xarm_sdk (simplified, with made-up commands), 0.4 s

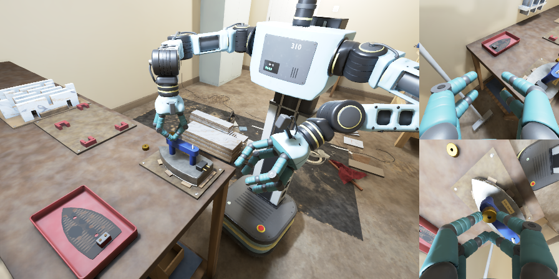R 553 -102 125, 5 11 -99, -90 43 0, 18, tips 19 -17 129, 19 18 130, -19 4 125, -19 -6 126. L 564 200 179, 72 -39 -58, -48 -88 0, 39, tips 19 28 131, 19 -28 131, -19 -28 131, -19 28 131. Base. Camera 866 358 491, -60 -57 -57, -71 70 5
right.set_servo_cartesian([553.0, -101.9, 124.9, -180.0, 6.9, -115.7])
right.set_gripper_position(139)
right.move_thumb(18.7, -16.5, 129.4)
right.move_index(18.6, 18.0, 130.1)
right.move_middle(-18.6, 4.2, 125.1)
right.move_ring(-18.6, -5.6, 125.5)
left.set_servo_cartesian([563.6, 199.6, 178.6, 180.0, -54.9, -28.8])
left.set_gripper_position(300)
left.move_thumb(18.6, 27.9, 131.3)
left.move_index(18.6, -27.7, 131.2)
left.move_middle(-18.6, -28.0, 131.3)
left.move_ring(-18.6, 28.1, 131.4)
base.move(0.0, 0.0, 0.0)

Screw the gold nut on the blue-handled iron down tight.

right.set_servo_cartesian([563.5, -116.0, 125.3, -180.3, 6.9, -174.2])
right.set_gripper_position(25)
right.move_thumb(19.1, 6.5, 118.4)
right.move_index(18.6, -16.9, 109.2)
right.move_middle(-18.6, -15.7, 112.2)
right.move_ring(-18.6, 14.3, 112.7)
left.set_servo_cartesian([563.6, 199.8, 178.9, 180.0, -54.9, -28.8])
left.set_gripper_position(299)
left.move_index(18.6, -27.6, 131.3)
left.move_middle(-18.6, -27.9, 131.4)
left.move_ring(-18.6, 28.0, 131.5)
base.move(0.0, -0.2, 0.0)
